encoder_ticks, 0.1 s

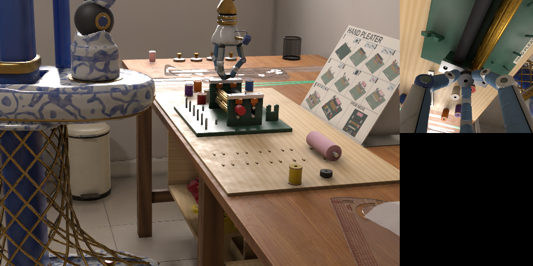R joints -35 22 -28 119 15 42 170, 442 76 929, 0 0 -100, -99 -13 0, 22, tips 0 -20 146, 16 9 146, -16 9 146. Torso joints 535. Base. Camera 325 -1908 1338, 2 96 -29, 100 -2 2
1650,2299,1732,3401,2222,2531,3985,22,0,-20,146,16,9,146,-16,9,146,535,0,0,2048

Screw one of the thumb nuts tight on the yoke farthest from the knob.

1633,2304,1711,3396,2234,2537,3964,8,0,-20,147,15,9,146,-15,9,146,535,0,0,2048
